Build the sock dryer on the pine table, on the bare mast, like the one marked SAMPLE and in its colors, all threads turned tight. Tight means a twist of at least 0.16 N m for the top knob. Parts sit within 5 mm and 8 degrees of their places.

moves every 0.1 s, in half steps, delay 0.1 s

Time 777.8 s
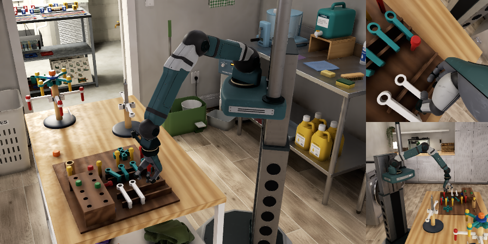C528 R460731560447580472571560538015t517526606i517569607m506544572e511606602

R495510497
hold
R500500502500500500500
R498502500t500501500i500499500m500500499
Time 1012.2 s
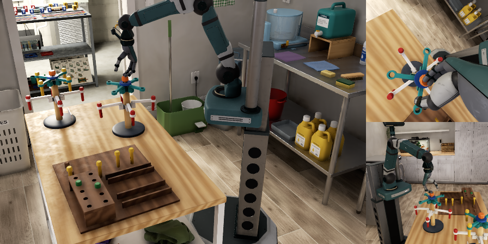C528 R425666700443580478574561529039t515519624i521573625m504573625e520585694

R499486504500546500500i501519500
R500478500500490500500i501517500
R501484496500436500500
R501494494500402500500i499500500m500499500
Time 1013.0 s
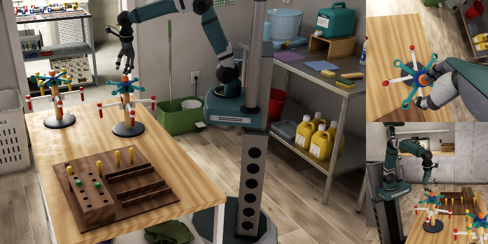C528 R427662697477580445531560574042t515519624i521576626m504577626e520585696

R508500497500386500500m500498499
R508500499500386500500
R508502501500386500500
R508500501500386500500
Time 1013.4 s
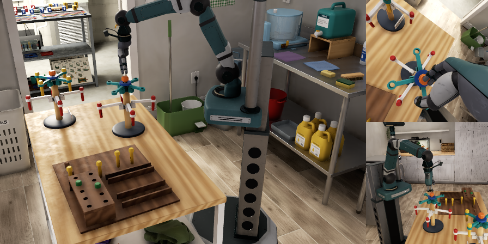C528 R430662697525580445467560573040t515519624i522574625m504575625e517587697

R509500503500384500500
R509500505500382500500
R507500507500382500500
R505500507500382500500
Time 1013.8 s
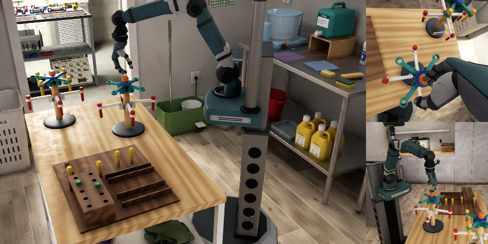C528 R433662699558580482424561524040t515519624i522574625m504575625e513589696

R503500508500380500500
R501500508500380500500
R499502508500380500500
R497502509500380500500
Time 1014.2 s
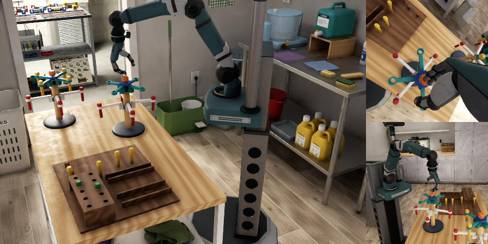C528 R433662702551580532433560457040t515519624i522574625m504575625e512589695

R495500509500380500500
R495500507500380500500
R493500505500380500500
R492500503500382500500
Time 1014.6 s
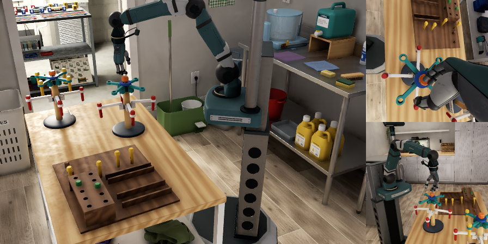C528 R430662705508580560489560421040t515519624i522574625m504575625e513589694

R492500503500382500500
R492500501500382500500
R491498497500384500500
R491498495500386500500
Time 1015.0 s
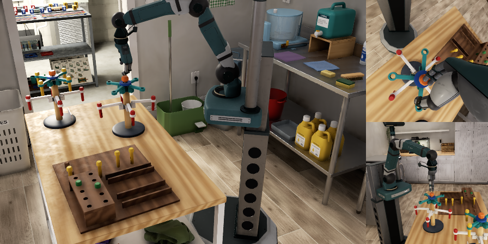C528 R427662705460580546552560439040t515519624i522574625m504575625e517587694

R493500495500386500500
R495500497500410500500
R498500498500454500500
hold
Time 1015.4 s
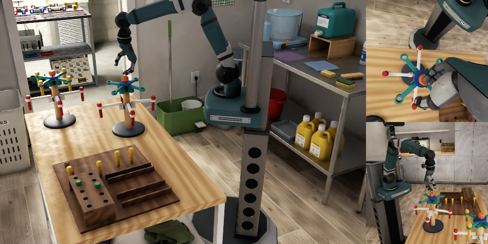C528 R425662703441580515577560481040t515519624i522574625m504575625e520586694

hold
hold
R502524500
R500544500500508500500
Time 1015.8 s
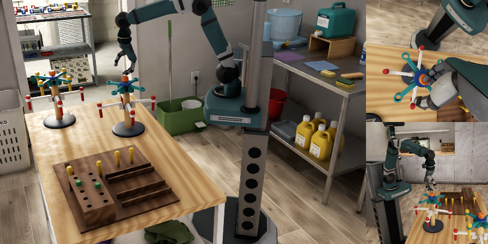C528 R425664702441580515577561481040t515519624i522574625m504575625e519586694

R502536502500546500500
R503518506500588500500
R501514506500610500500i500506501m500505502
R501512506500616500500i500508502
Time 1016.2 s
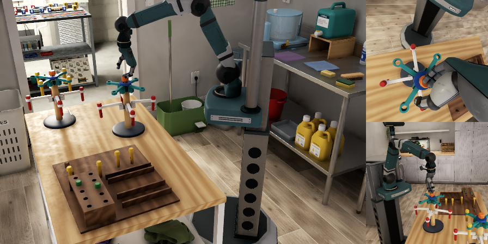C528 R427667704456580542558560445035t515519624i521569624m504569623e517587693

R503512506500618500500i500509502m500507503
R505512505500618500500i500510502m500508503
R507512503500620500500i500511502m500509503
R507514503500620500500i500512502m500509503
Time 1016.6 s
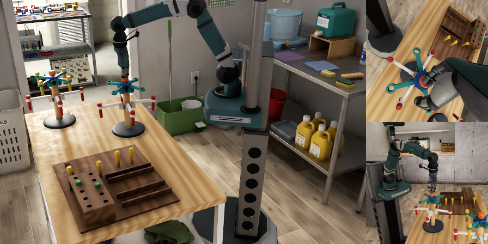C528 R430666704502580560497560420035t515519624i521569625m504570623e513589694

R506514501500620500500i500513502m500510504
R506514499500622498500i500514502m500510504
R506514497500622498500i500515501m500511504
R505516495500622498500i501515501m500512504
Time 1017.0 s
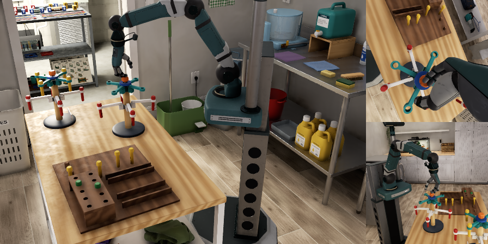C528 R433666703547580537437560450036t515519624i521570625m504571624e511590695

R503516493500622498500i501516501
R501516494500622498500i501516501m500513504
R499518494499622496500i500516500m500513503
R499518492499620496500i500517500
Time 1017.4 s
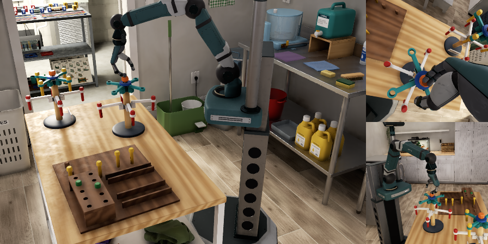C528 R433666699558581488421559516038t515519624i521572625m504572625e512589696

R497518492499620496500m500514503
R495518495499620496500i500517501
R493518495499618496500m500514503
R491518497499616496500
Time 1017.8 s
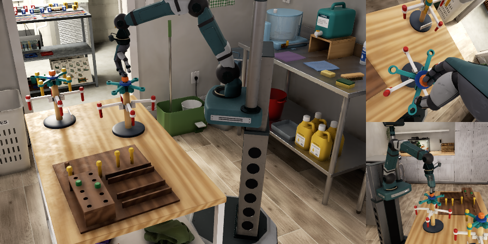C528 R431666697529580448459560569039t515519624i521573625m504573625e516587697

R492520499499616496500m500514503
R492520499499616496500i501517501m500515503
R492520501500614498500
R492520503500614498500
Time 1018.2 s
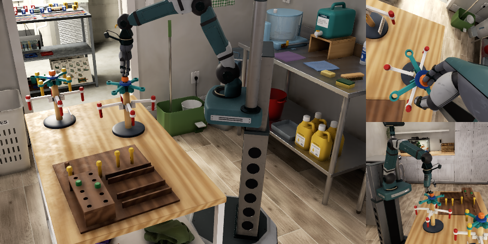C528 R427666697481580443523560576039t515519624i521574625m504573625e520586696

R493520505500612498500m500515503
R495520505500612498500
R495520507500614498500m500516503
R497516507500606498500
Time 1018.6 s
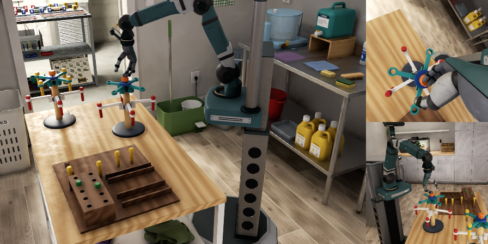C528 R425666699446579473571561536039t515519624i521574625m504573625e520585695

R499498504500568498500i501518501m499516503
R498480502500520500500
R502480498500462500500
R501488494500416500500i500506499m500505500
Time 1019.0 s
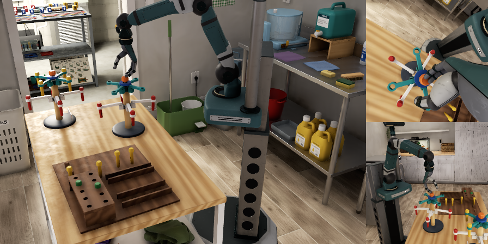C528 R425663700442580483577560522055t515519624i522590626m504588628e521585694

R501496494500392500500i499491500m500491499
R503500493500388500500i499486500m500487498
R505500493500388500500i500487500m500489498
R507500495500388500500i500493499
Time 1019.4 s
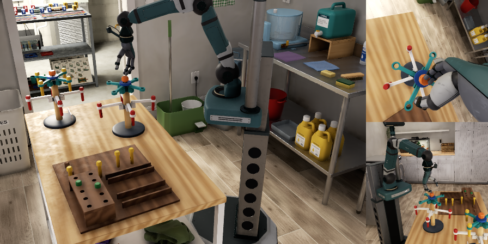C528 R426662697472580447538560570043t515519624i521577626m504577626e520585695

R508500497500388500500m500498499
R508500497500388500500
R508500499500386500500
R508502501500386500500
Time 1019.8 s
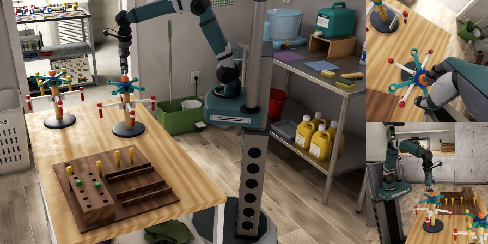C528 R430662696520580443475560576040t515519624i521575625m504575625e517587696

R509500503500384500500
R509500503500384500500
R507500505500384500500
R505502507500382500500
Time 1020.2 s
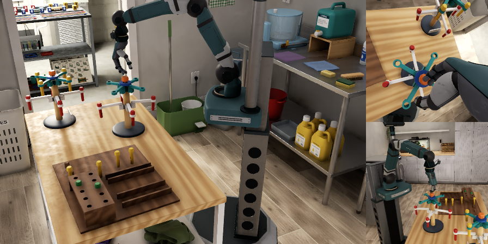C528 R433662698556580476427560532040t515519624i521575625m504575625e514588697

R504502510500380500500
R501500508500380500500
R501500508500380500500
R499500508500380500500
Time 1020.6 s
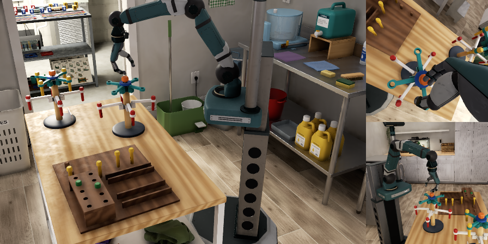C528 R433662702554580527429560464040t515519624i521575625m504575625e512589696

R497500509500380500500
R495500509500380500500
R493500505500380500500
R492500503500382500500
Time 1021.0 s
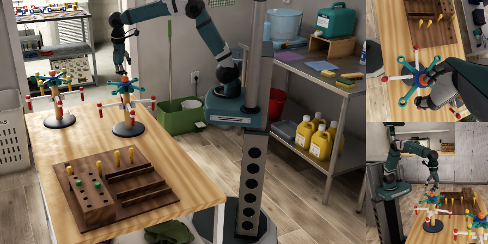C528 R431662705514580558481560422040t515519624i521575625m504575625e513589694

R492500503500382500500
R492500501500382500500
R492500499500384500500
R491500497500384500500
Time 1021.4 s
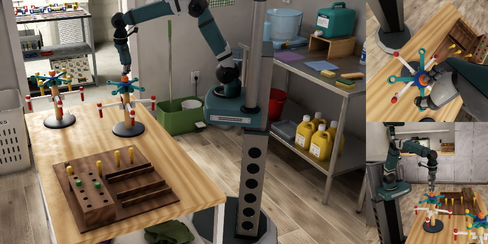C528 R427662705465580549545560434040t515519624i521575625m504575625e516587694

R493500495500386500500
R493500495500394500500
R497500496500432500500
R500500500500474500500
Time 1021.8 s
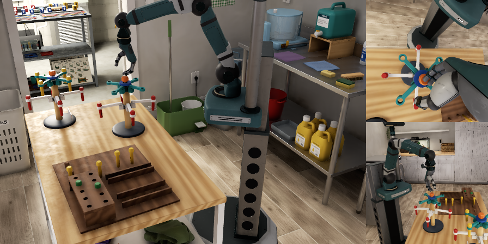C528 R425663702442580516577560479040t515519624i521575625m504575625e519586694

hold
hold
R500522500
R500542500500508500500
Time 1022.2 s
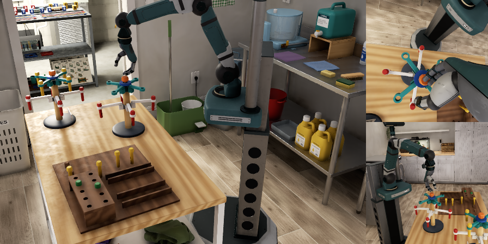C528 R425664702441580515577561481040t515519624i521575625m504575625e519586694

R500536502500546500500
R503518504500586500500
R501514506500610500500i500505501m500505502
R501512506500616500500i500507501
